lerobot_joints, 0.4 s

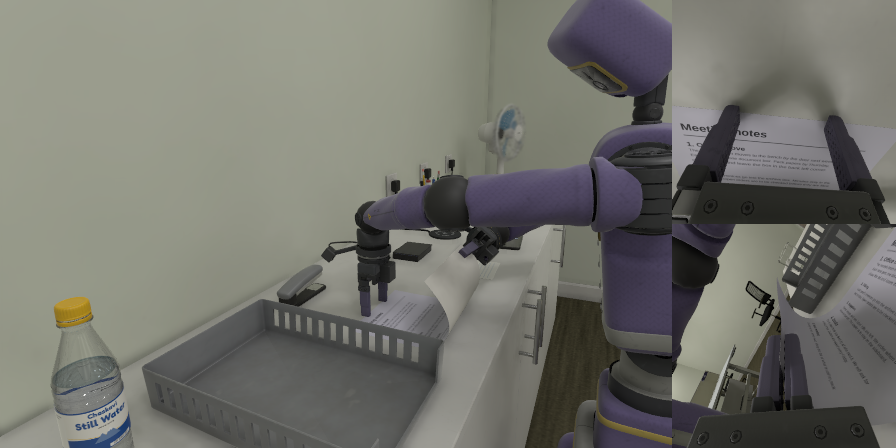R joints 50 57 -73 114 -10 29 -61, 321 -8 114, 13 99 0, 59 -7 -81, 2. L joints 92 9 -108 47 100 -73 -143, 477 68 13, 0 0 -100, 0 -100 0, 68. Torso joints 299. Camera 110 810 387, 50 -83 -24, -86 -51 -4
{"right_j1.pos": 49.6, "right_j2.pos": 57.0, "right_j3.pos": -73.4, "right_j4.pos": 113.6, "right_j5.pos": -10.3, "right_j6.pos": 28.8, "right_j7.pos": -61.4, "right_grip.pos": 2, "left_j1.pos": 92.3, "left_j2.pos": 9.2, "left_j3.pos": -108.0, "left_j4.pos": 47.0, "left_j5.pos": 99.7, "left_j6.pos": -73.3, "left_j7.pos": -142.8, "left_grip.pos": 100, "t1.pos": 299.4}

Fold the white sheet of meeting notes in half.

{"right_j1.pos": 59.0, "right_j2.pos": 55.8, "right_j3.pos": -81.1, "right_j4.pos": 109.8, "right_j5.pos": -8.5, "right_j6.pos": 28.9, "right_j7.pos": -42.8, "right_grip.pos": 0, "left_j1.pos": 92.2, "left_j2.pos": 9.2, "left_j3.pos": -108.0, "left_j4.pos": 47.0, "left_j5.pos": 99.7, "left_j6.pos": -73.2, "left_j7.pos": -142.8, "left_grip.pos": 100, "t1.pos": 299.3}
